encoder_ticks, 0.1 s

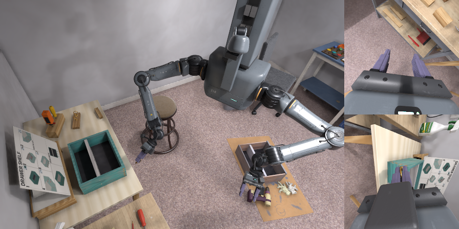R joints 78 47 -131 101 8 -60 20, 575 -291 1023, 81 -17 -56, 57 2 82, 7. L joints 81 79 -109 130 -39 -50 -49, 451 362 1116, 63 13 -77, 21 -98 0, 60. Torso joints 785. Base. Camera 1099 240 2222, -59 -35 -72, -55 83 5
2936,2579,561,3200,2143,1370,2270,7,2974,2949,812,3523,1604,1482,1496,60,785,0,0,2048

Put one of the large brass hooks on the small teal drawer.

2926,2539,485,3163,2286,1331,1985,0,2972,2949,810,3521,1610,1481,1492,60,787,0,0,2048
